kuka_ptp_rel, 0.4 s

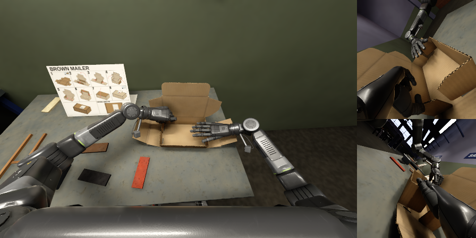R joints 12 37 -19 93 101 -70 -87, 383 -151 26, 13 47 -87, -4 88 47, 28, tips 56 105 73, 27 143 97, 4 153 102, -17 145 97, -40 123 85. L joints 42 40 -57 100 86 -42 -63, 459 51 78, 36 -28 -89, 5 96 -29, 14, tips 18 -25 104, 18 -65 108, 6 -43 74, -10 -40 66, -21 -39 60. Torso joints 314. Base. Head 0 52. Camera 74 -1 617, 60 0 -80, 0 -100 0

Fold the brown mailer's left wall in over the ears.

R: PTP_REL {A1 5.78, A2 -2.25, A3 -3.23, A4 -9.07, A5 1.16, A6 -5.17, A7 4.55}
R: GRIP(30.1)
R: SET_thumb({thumb_x 0.3, thumb_y -1.4, thumb_z 1.2})
L: PTP_REL {A1 -0.01, A2 0.04, A3 -0.01, A4 0.09, A5 -0.05, A6 0.03, A7 0.07}
L: GRIP(18.9)
L: SET_little({little_x -0.1, little_y 0.0, little_z -1.3})
